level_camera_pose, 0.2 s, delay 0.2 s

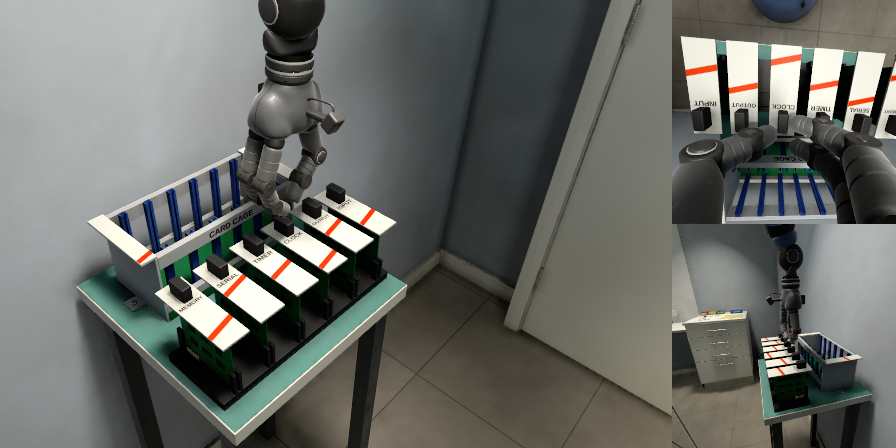R -53 473 662, -4 100 -5, -66 -6 -75, 14, tips 0 -20 174, 15 17 176, -15 17 176. Camera 652, 3 62 79, 100 -4 0
R487618416496600495434494425014t500500500i500500500m500500500

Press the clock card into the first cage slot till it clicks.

R487620415495600496434494425024t500496503i500506502m500506502
